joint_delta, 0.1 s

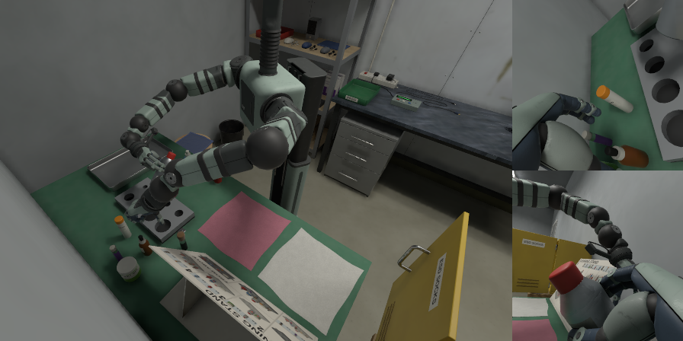R joints 76 15 87 58 16 -68 -79, 469 86 185, -67 56 -50, 23 78 58, 41, tips 13 14 105, 20 67 105, 6 67 105, -9 36 47. L joints 128 51 34 100 24 -7 -69, 551 270 150, 0 0 -100, -86 50 0, 77, tips 12 5 105, 20 -84 105, 5 -84 106, -8 -34 56. Torso joints 743. Base. Camera 435 806 801, -30 -67 -68, -93 37 4

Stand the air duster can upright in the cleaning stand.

R466509549512508562550485t503531490i498484497m500484496r500500500 L500500500500500500500499t500500500i500500500m500500500r500500500 B500500500
